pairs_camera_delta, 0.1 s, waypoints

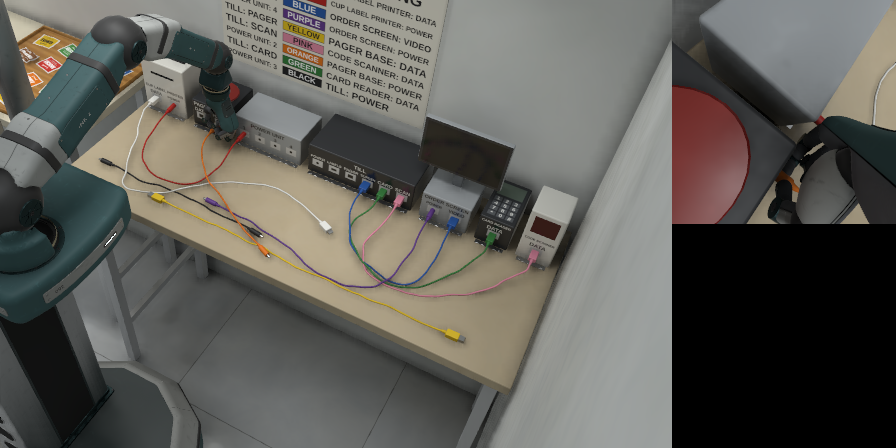R -317 -236 1759, -58 31 75, 62 77 16, 0, tips 16 38 105, 19 57 108, 6 45 62. Base. Camera 2039, 6 -67 -74

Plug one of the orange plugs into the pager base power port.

position x=+0 y=-1 z=+1 rotation rx=-0.1 ry=-0.2 rz=+0.1 thumb thumb_x=+3 thumb_y=+16 thumb_z=-10 index index_x=+3 index_y=-18 index_z=-13 middle middle_x=+0 middle_y=-1 middle_z=+0 | base forward=+0 left=+0 turn_left=+0.0
